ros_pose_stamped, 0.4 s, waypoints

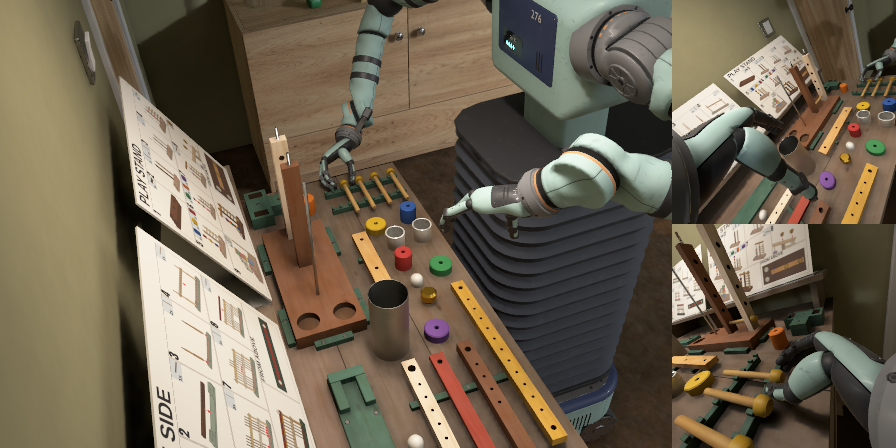R 398 -196 23, 1 90 -45, 100 -1 0, 27, tips 13 20 104, 18 59 105, 3 60 105. L 327 313 262, 2 -31 -95, -88 45 -16, 81, tips 13 10 103, 18 -89 104, 3 -90 105. Base. Camera 691 941 882, -18 -75 -64, -95 30 -9
right_pose: {position: {x: 0.3977, y: -0.1962, z: 0.0233}, orientation: {x: -0.604, y: -0.599, z: -0.375, w: 0.370}}
right_gripper: {position: 0.0274}
right_thumb: {thumb_x: 0.0132, thumb_y: 0.0196, thumb_z: 0.1041}
right_index: {index_x: 0.0182, index_y: 0.0595, index_z: 0.1051}
right_middle: {middle_x: 0.0033, middle_y: 0.0597, middle_z: 0.1055}
left_pose: {position: {x: 0.3270, y: 0.3127, z: 0.2615}, orientation: {x: 0.504, y: -0.849, z: 0.139, w: 0.071}}
left_gripper: {position: 0.0806}
left_thumb: {thumb_x: 0.0127, thumb_y: 0.0103, thumb_z: 0.1033}
left_index: {index_x: 0.0178, index_y: -0.0891, index_z: 0.1042}
left_middle: {middle_x: 0.0034, middle_y: -0.0896, middle_z: 0.1052}
base: {forward: 0.0000, left: 0.0000, turn_left: 0.000}

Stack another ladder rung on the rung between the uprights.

right_pose: {position: {x: 0.3979, y: -0.1951, z: 0.0228}, orientation: {x: -0.604, y: -0.599, z: -0.375, w: 0.370}}
right_gripper: {position: 0.0178}
right_thumb: {thumb_x: 0.0132, thumb_y: 0.0236, thumb_z: 0.1041}
right_index: {index_x: 0.0176, index_y: 0.0553, index_z: 0.1051}
right_middle: {middle_x: 0.0033, middle_y: 0.0527, middle_z: 0.1050}
left_pose: {position: {x: 0.3271, y: 0.3126, z: 0.2615}, orientation: {x: 0.504, y: -0.850, z: 0.139, w: 0.070}}
base: {forward: 0.0001, left: 0.0000, turn_left: 0.000}
